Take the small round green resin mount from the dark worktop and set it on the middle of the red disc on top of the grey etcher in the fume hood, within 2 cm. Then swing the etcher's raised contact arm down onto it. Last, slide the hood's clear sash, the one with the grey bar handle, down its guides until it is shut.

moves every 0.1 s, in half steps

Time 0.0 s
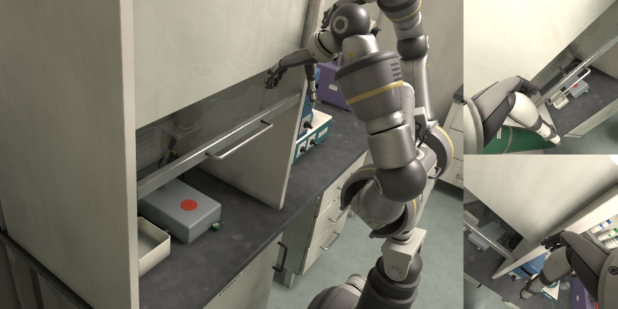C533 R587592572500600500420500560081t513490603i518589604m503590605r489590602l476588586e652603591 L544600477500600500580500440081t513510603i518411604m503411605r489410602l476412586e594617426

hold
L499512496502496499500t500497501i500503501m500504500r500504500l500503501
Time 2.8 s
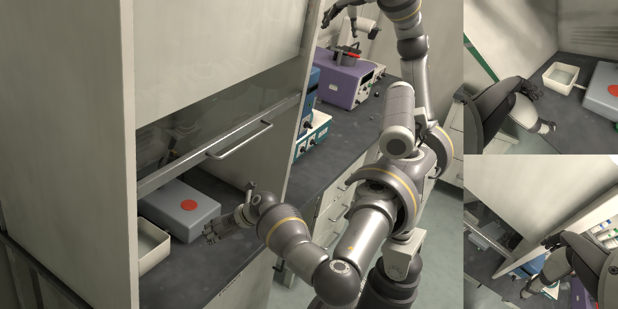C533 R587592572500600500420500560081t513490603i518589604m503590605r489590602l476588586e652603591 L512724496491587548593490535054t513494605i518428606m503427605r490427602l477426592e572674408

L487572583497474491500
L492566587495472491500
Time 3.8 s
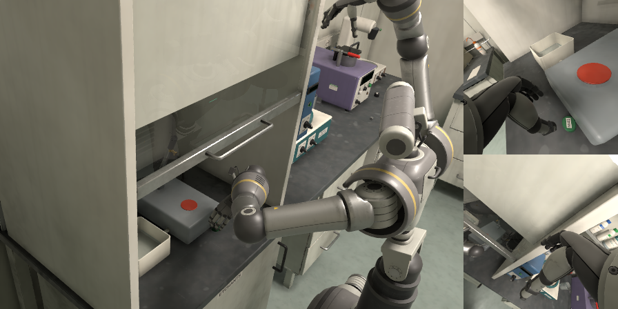C533 R588592572500600500420500560081t513490603i518589604m503590605r489590602l476588586e652603591 L515755545481596521561495579054t513494605i518428606m503427605r490427602l477426592e533698474

L510526552490484501500
L504514528494492502500
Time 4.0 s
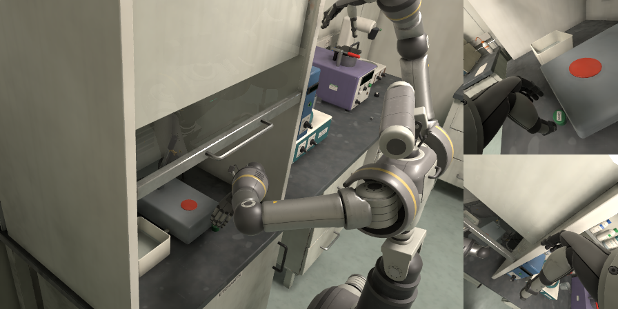C533 R588592572500600500420500560081t513490603i518589604m503590605r489590602l476588586e653603591 L515757549479596517557498582054t513494605i518428606m503427605r490427602l477426592e533700484

hold
L501500502500500500500
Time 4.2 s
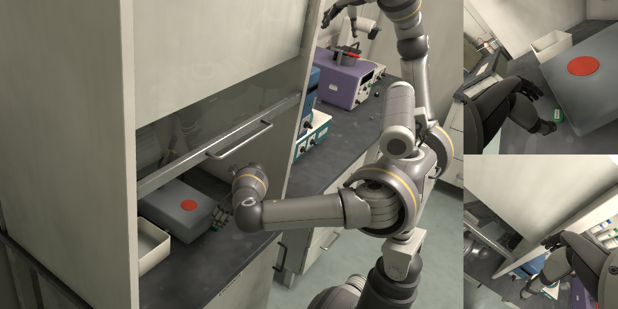C533 R587592572500600500420500560081t513490603i518589604m503590605r489590602l476588586e652603591 L515758550479596516556499583054t513494605i518428606m503427605r490427602l477426592e534701486

hold
L500500500
hold
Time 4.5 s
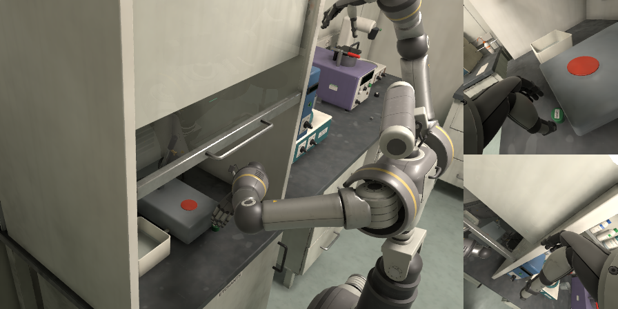C533 R588592572500600500420500560081t513490603i518589604m503590605r489590602l476588586e653603591 L515758550479596516556499583054t513494605i518428606m503427605r490427602l477426592e534701486

hold
hold
L497520503t500498500i500501500m500502500r500502500l500501500
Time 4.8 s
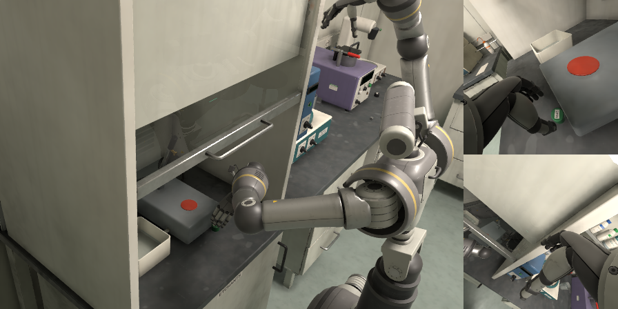C533 R587592572500600500420500560081t513490603i518589604m503590605r489590602l476588586e652603591 L515758550479596516556499583054t513494605i518428606m503427605r490427602l477426592e534701486

L492540507498500501500t500495500i500504500m500505500r500505500l500504500
L493550509r500505500
